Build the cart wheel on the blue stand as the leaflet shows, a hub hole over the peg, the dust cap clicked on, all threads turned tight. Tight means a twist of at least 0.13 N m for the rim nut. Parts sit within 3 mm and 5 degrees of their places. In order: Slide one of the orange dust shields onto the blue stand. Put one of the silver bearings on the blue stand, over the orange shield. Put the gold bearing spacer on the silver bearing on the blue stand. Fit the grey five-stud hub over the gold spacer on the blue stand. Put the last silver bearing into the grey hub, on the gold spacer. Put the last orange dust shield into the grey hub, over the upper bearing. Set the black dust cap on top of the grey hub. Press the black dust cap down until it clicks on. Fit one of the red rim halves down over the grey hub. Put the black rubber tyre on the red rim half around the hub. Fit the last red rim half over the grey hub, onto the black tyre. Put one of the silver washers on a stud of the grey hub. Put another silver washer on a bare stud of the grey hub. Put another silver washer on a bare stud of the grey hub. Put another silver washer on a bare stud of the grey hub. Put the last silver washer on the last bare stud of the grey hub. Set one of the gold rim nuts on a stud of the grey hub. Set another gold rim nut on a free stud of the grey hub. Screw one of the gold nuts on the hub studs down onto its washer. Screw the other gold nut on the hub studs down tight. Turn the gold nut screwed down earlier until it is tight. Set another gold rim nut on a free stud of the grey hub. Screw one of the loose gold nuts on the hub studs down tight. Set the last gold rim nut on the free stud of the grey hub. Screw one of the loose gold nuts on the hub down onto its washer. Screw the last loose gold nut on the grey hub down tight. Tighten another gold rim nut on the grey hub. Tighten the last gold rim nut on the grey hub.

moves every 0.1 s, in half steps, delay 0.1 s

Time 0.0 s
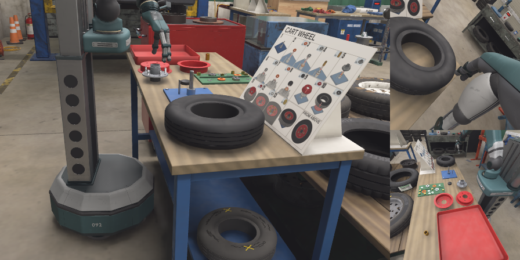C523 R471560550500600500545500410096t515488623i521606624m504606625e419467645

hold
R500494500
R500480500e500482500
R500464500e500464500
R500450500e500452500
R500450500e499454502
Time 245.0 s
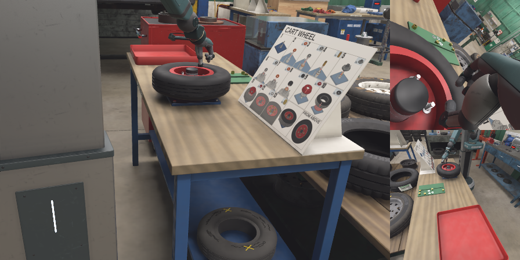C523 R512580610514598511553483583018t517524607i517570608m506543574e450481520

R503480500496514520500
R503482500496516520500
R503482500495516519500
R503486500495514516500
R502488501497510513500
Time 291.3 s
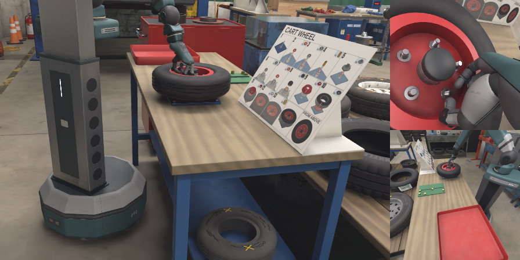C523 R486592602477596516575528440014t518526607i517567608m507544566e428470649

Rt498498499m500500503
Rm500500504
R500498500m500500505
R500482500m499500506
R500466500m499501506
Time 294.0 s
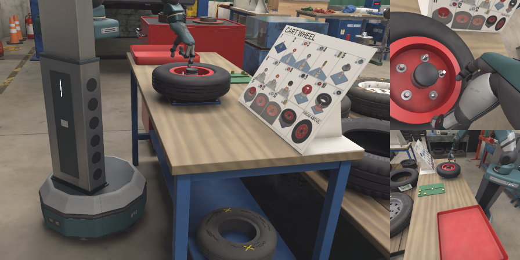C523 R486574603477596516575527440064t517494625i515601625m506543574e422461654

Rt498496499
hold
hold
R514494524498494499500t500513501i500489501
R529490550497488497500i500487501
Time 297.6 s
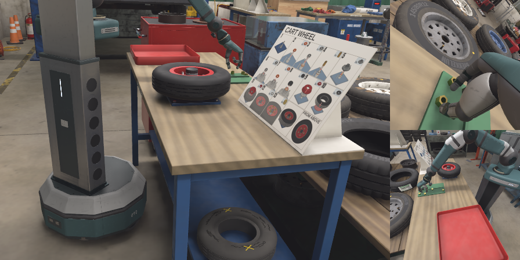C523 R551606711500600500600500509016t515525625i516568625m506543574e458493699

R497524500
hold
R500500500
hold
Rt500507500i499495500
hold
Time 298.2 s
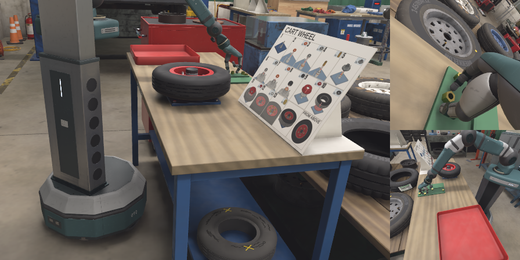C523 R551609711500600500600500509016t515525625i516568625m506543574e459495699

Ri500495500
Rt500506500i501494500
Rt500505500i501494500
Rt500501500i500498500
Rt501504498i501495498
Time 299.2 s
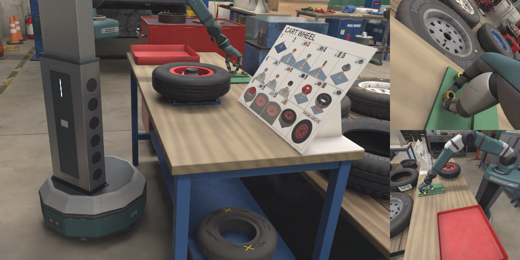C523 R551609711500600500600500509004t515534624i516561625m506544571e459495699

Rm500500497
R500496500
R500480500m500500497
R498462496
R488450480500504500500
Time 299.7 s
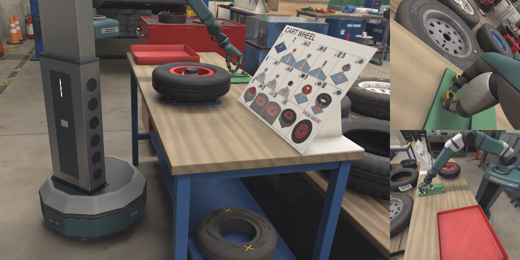C523 R551605711500600500600500509004t515534624i515561625m506544567e458493699

R476446460500506500500m500500497
R464440440500510500500
R457436426500512500500
R453438418500514500500m500501498
R453440415499514502500
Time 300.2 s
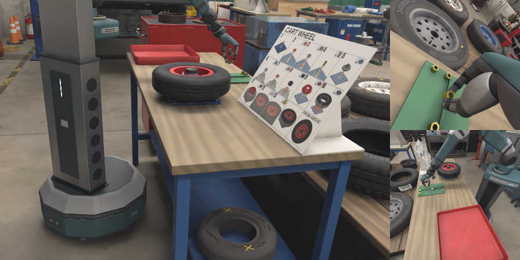C523 R542590696501600500600499500004t515534624i515561625m506544563e449476692

R451442414500516503500
R450446413500516503500
R450448410500518500500
R449452407500518500500
R448454406499518502500
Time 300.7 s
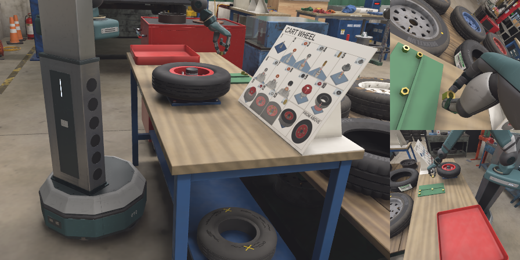C523 R529576674501600500599499485004t515534624i515561625m506545562e437462683

R448458406499518502500
R446462405499520502500
R445468403500520500500
R443472402500522500500
R444478400499522502500
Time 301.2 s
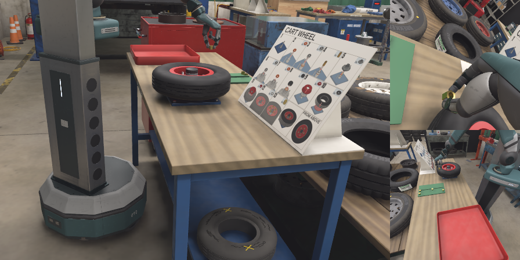C523 R515567651501600500595499468004t515534624i515561625m506545562e425454676

R443484399499522502500
R441492398499522502500
R441502398499524502500
R443512399500524500500
R444524400500522500500
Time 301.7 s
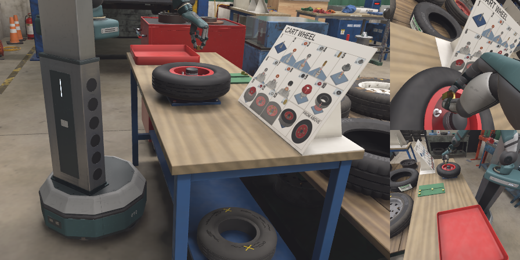C523 R502565628500600500587500451004t515534624i515561625m506545562e419452671

R445534403499522502500
R448546411499520502500
R454552424500516500500
R466546444498512499500
R476532460498508499500
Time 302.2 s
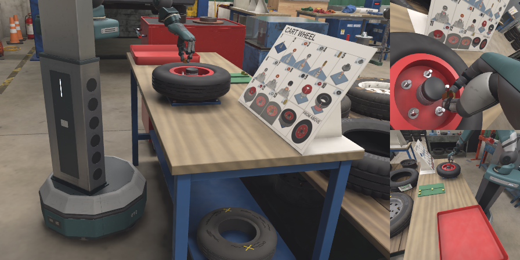C523 R489577606500600500577500436004t515534624i515561625m506545562e420457658

R486516479500504500500
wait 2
R498500499
hold
R500500500500500500500
R499506502499498502500
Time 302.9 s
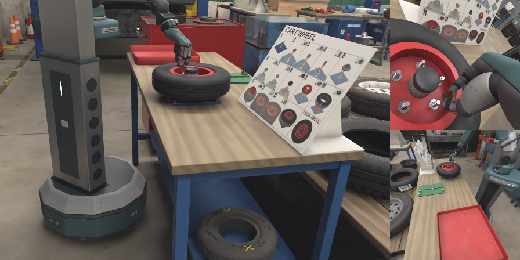C523 R488579603500600500576500435004t515534624i515561625m506545562e420459656

R497520500496494502500
R497530500495492503500
R499530502
R500524500
R500516500
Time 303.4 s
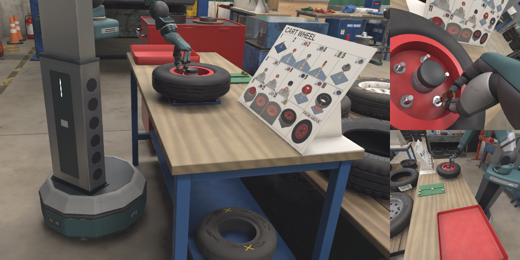C523 R487585604498600498578500438004t515534624i515561625m506545562e423462654

R500512500
R500510500
R500508500
R500506500
hold
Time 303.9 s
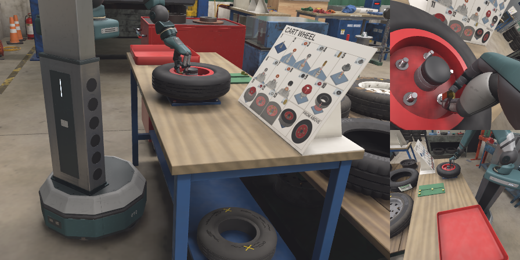C523 R487588603498600498578500438004t515534624i515561625m506545562e424463653

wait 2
Rt501505499i501495499
Rt500501500i500499500
Rt500498500i500502500
Rt500496500i500504500
Rt500494500i500505500m500500502
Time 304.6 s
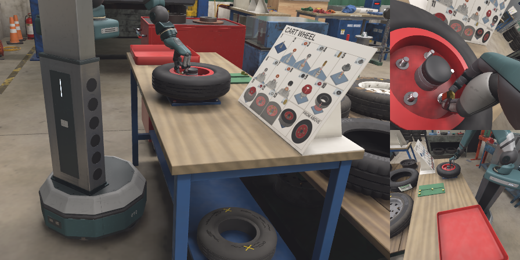C523 R487588603498600498578500438007t515532625i515563626m506545562e424463653

Ri500504500m500497504
Rm500500506
Rm500498506
R500492500m500500507
R500480500
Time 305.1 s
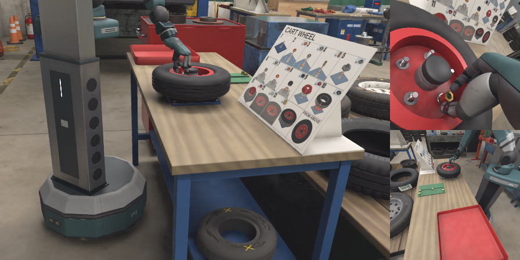C523 R487588603498600498578500438014t515527625i515567626m506544568e424463653

R499470502m500501504
R499466502
R500474500
hold
hold
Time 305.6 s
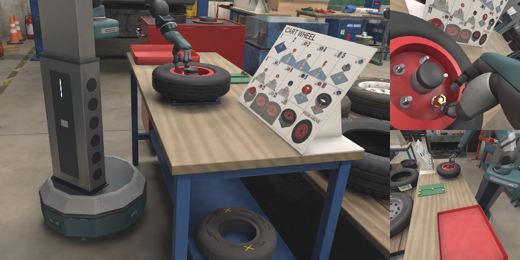C523 R487581604498600498578500438014t515526625i515567626m506544574e421460656

hold
R508484509500496500500t501498500i500501500
R519470524500494500500
R541468551500488500500
R560476575500482500500
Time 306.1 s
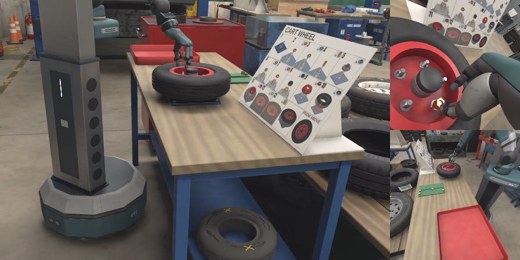C523 R490577607498600497580500440016t515525625i516568626m506544574e421457659

R574486589500478500500
R578492594502476501500
R578498597503478500500
R580502598501478498500
R578508600501478498500
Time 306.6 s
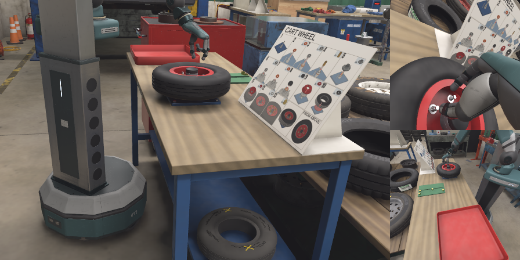C523 R508575629499600498590500457017t515525625i516568626m506544574e428459668

R577510599501478498500
R578512597501480498500
R578514597501480498500
R578518597501480498500
R575520598501482498500
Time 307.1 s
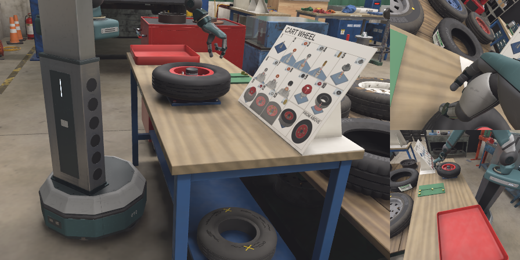C523 R528578653499600498597500475017t515525625i516568626m506544574e439466676

R575522595501482498500
R575526595501484498500
R573530593501484498500
R573534593501484498500
R572538592501486498500
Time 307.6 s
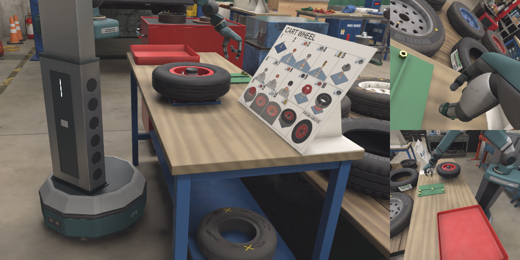C523 R548584676500600499599500490017t515525625i516568626m506544574e451479685

R570542591501486498500
R567546586501488498500
R562546576501490498500
R547538559501492498500
R533528542501494498500
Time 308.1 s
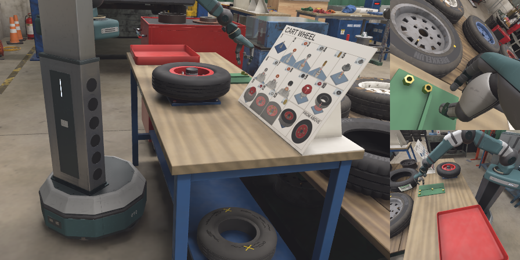C523 R563594695500600500600500500017t515525625i516568626m506544574e459496692

R516514521
hold
hold
hold
R498526499500500500500
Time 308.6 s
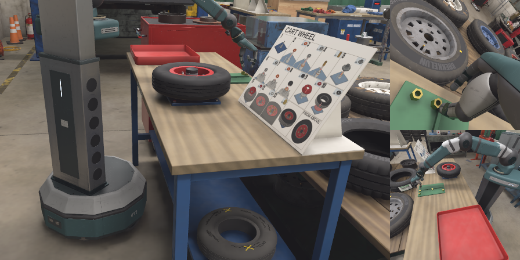C523 R568598701500600500600500503017t515525625i516568626m506544574e461503694

R498550499
R498556499
R500542500
R498522499
hold
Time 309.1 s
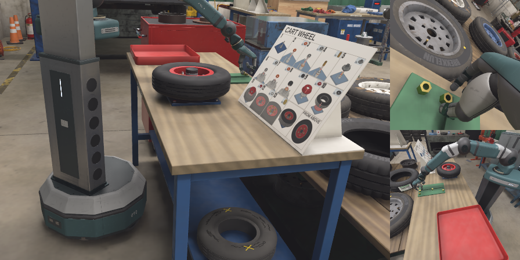C523 R568608701500600500600500503017t515525625i516568626m506544574e463511694

hold
hold
Rt500506500i500494500
hold
Rt500506500i500494500
Rt499505500i500494500
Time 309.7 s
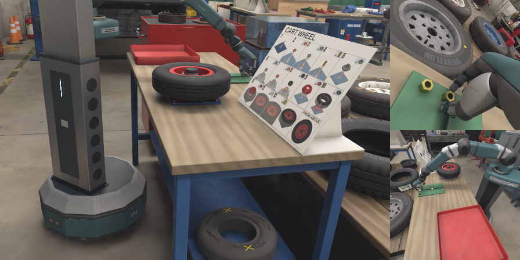C523 R567609701500600500600500503010t516529625i516564626m506544574e463511694

Rt499505500i500494500
Rt499503500
Rt501504498i501495498
Rt501508497i501491497m500500498
Rt502512496i502489496m500500497
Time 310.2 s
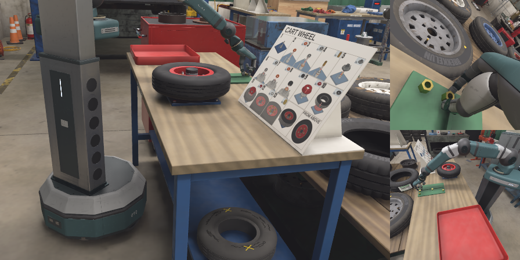C523 R567609701500600500600500503006t515531625i516560626m506544574e463511694

hold
Ri502489496m500500497
Rm500500497
Rm500500497
hold
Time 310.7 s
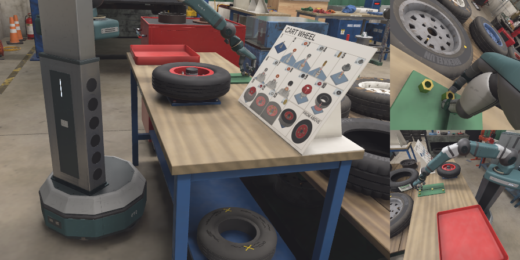C523 R567609701500600500600500503005t515532624i516559625m507544569e463511694

Rm500500497
R500490500
R500470500
R490454490500502500500m500500497
R477444471500504500500
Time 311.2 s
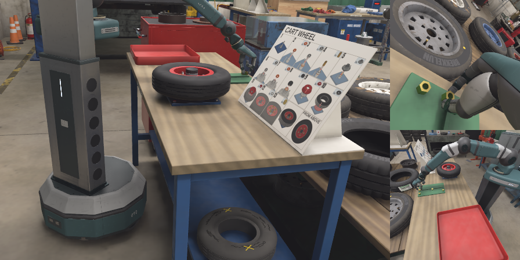C523 R567604700500600500600500502005t515532624i516559625m507544566e462506694

R459444449500508500500
R445442432500510500500m500501498
R435444421500512500500
R432448416499514502500
R431454413500516503500
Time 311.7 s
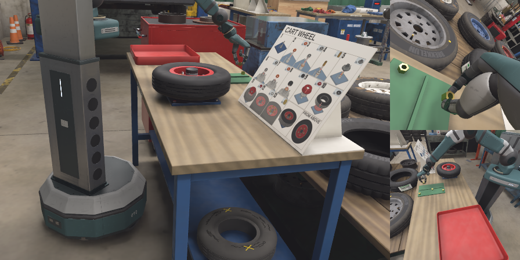C523 R553590683501600500600499493005t515532624i516559625m507545563e454484687

R431456410500516503500
R431458410499516502500
R430462409499516502500
R428468408499518502500
R428472405502520501500
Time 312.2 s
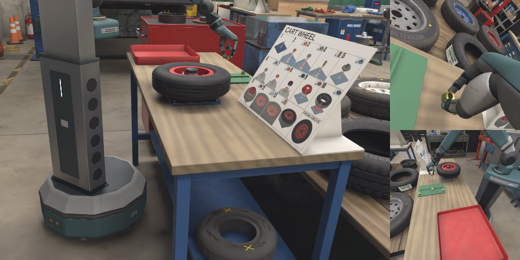C523 R535579661500600500598500478005t515532624i516559625m507545563e442468678

R428476405500520500500
R426480404499520502500
R425486405499520502500
R426492404499522502500
R427502407500522500500
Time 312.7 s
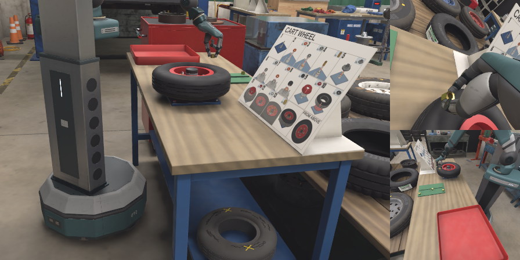C523 R516575638501600500592499461005t515532624i516559625m507545563e431460670

R430514409499522502500
R439518422499518502500
R454518442499514502500
R472512464
R488506483
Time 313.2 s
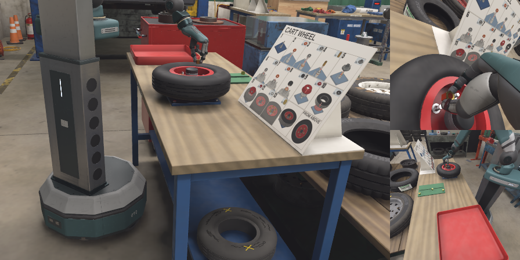C523 R503579622500600500586500449005t515532624i516559625m507545563e427459663

R497502495500502500500
hold
hold
hold
R501514498497496503500
R500528497495492503500
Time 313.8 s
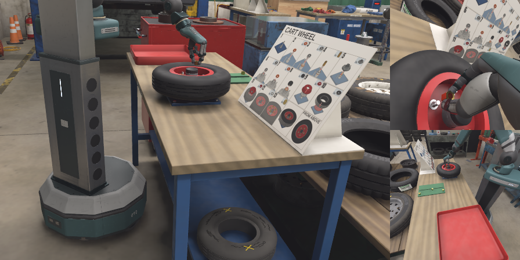C523 R503579621500600500585500448005t515532624i516559625m507545563e427460663

R500534497
R500526500497496500500
R500520500
R500514500
R500510500
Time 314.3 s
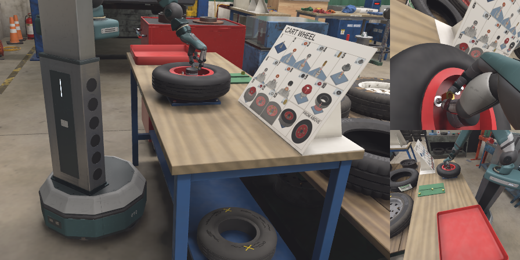C523 R503586621499600497588500452005t515532624i516559625m507545563e430464661

R500508500
R500506500
R500506500
hold
hold
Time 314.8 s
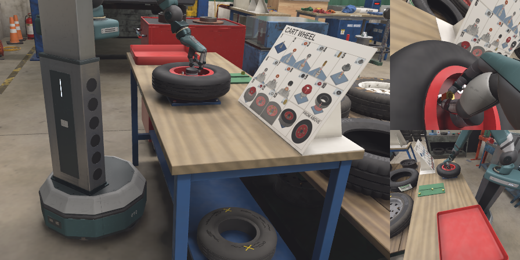C523 R503588621499600497588500452005t515532624i516559625m507545563e431465660

hold
Rt501506499i500495499
Rt501500500i500499500
Rt500498500i500502500
Rt500496500i500504500
Rt500495500i500507500m500500502
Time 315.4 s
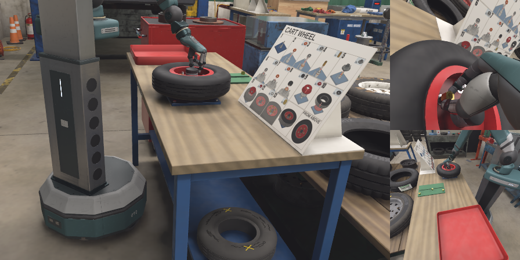C523 R503588621499600497588500452008t516530625i516561626m507545562e431465660

Rm500497504
Rt500499500m500500505
Rm500498505
R500492500m500500506
R500478500m499501504
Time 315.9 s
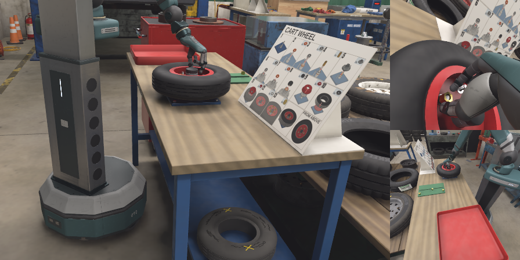C523 R503588621499600497588500452014t516527625i516567626m507543568e431464660

R500468500m499501504
R499468502
R499476502m500500502
R500488500m500500502
hold
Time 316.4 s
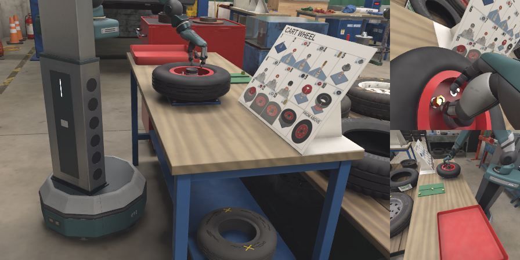C523 R502581621499600497588500452014t516527625i516567626m506544573e428461662

hold
hold
R500484500
R500470500
R499474502
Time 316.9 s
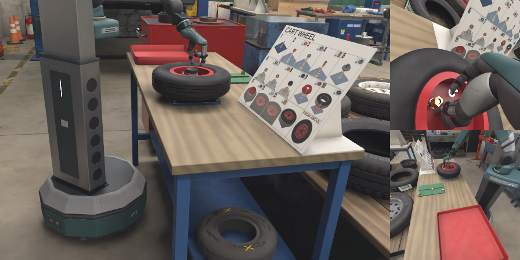C523 R503579621499600497588500452014t516527625i516567626m506544574e427460662

R499490502
hold
hold
hold
Rt514506500i499511500m500499504
Rt539524492i501536497m499509530
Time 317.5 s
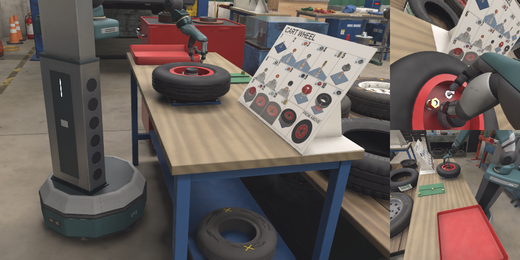C523 R503577621499600497588500452014t516527625i516567626m506544574e426459664

Rt550543477i505557485m497551551
Rt537557461i510561474m497596532
Rt504558455i509539478m500597501
Rt490539469i507517487
Rt492516486i503507493m501522485
